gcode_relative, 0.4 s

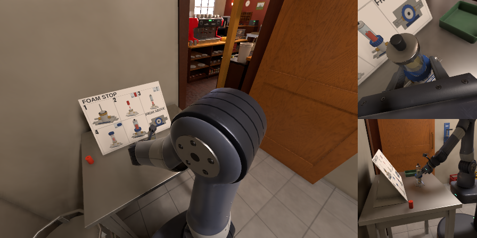R 467 49 68, 68 -32 -66, -41 -91 1, 54. Camera 16 117 580, 71 -33 -63, -43 -91 0

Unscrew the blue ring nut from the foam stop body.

G91 G1 X1.1 Y2.4 Z-0.2 A0.2 B0.0 C40.0 S44.8
